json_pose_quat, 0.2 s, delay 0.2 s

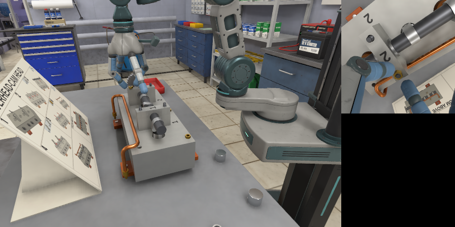R 577 81 180, 1 0 -100, 84 55 0, 20, tips 0 -20 158, 124 0 138, 0 19 158, -124 0 138. Base. Camera 386 738 413, 8 -88 -47, -100 -8 -3
{"arm": {"position": [0.577, 0.081, 0.180], "rotation": [0.002, 0.475, 0.880, 0.001], "gripper": 0.020, "thumb": [0.000, -0.020, 0.158], "index": [0.124, 0.000, 0.138], "middle": [0.000, 0.019, 0.158], "ring": [-0.124, 0.000, 0.138]}, "base": [0.000, 0.000, 0.000]}

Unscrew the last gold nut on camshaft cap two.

{"arm": {"position": [0.577, 0.081, 0.179], "rotation": [-0.001, 0.832, 0.555, 0.000], "gripper": 0.021, "thumb": [0.000, -0.021, 0.158], "ring": [-0.123, 0.000, 0.138]}}
